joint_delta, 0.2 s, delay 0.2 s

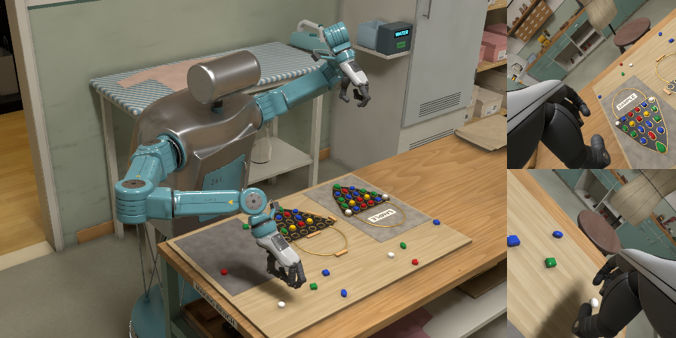R joints 122 58 -102 105 66 -68 61, 622 -298 873, 0 0 -100, 99 -14 0, 21, tips 17 22 106, 17 72 107, 7 44 74. L joints 134 65 -61 114 99 -105 41, 451 291 1116, 0 -1 -100, -98 19 -1, 21, tips 16 -22 107, 17 -72 108, 6 -44 74. Torso joints 140. Base. Camera 1322 -1333 1842, -54 70 -46, 79 62 1

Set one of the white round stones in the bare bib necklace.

R471528490436504567414501t500499501i500500500m500500500 L499501499501499501500501t500500500i499500500m500500499 B500500500
